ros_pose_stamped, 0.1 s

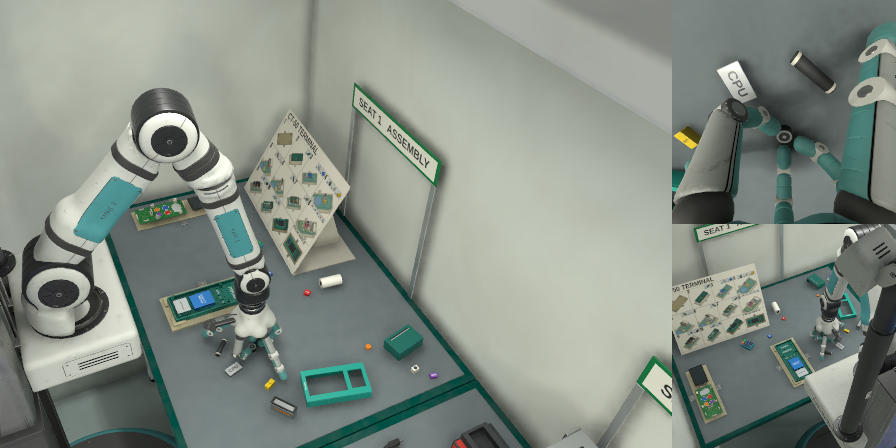R 419 -47 6, 0 1 -100, 84 54 0, 24, tips 0 -20 133, 112 -36 130, 12 16 133, -12 16 133, -111 -36 131. Base. Camera 85 -924 1182, 40 66 -64, 88 -47 7
pose: {position: {x: 0.4194, y: -0.0467, z: 0.0065}, orientation: {x: -0.482, y: -0.876, z: -0.002, w: 0.003}}
gripper: {position: 0.0237}
thumb: {thumb_x: 0.0000, thumb_y: -0.0196, thumb_z: 0.1327}
index: {index_x: 0.1122, index_y: -0.0364, index_z: 0.1298}
middle: {middle_x: 0.0116, middle_y: 0.0162, middle_z: 0.1326}
ring: {ring_x: -0.0117, ring_y: 0.0162, ring_z: 0.1326}
little: {little_x: -0.1113, little_y: -0.0359, little_z: 0.1307}
base: {forward: 0.0000, left: 0.0000, turn_left: 0.000}

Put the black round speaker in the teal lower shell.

pose: {position: {x: 0.4196, y: -0.0467, z: 0.0067}, orientation: {x: -0.482, y: -0.876, z: -0.002, w: 0.003}}
gripper: {position: 0.0164}
thumb: {thumb_x: 0.0000, thumb_y: -0.0151, thumb_z: 0.1327}
index: {index_x: 0.1132, index_y: -0.0368, index_z: 0.1288}
middle: {middle_x: 0.0091, middle_y: 0.0127, middle_z: 0.1326}
ring: {ring_x: -0.0092, ring_y: 0.0127, ring_z: 0.1326}
little: {little_x: -0.1140, little_y: -0.0365, little_z: 0.1279}
base: {forward: -0.0002, left: 0.0001, turn_left: 0.000}
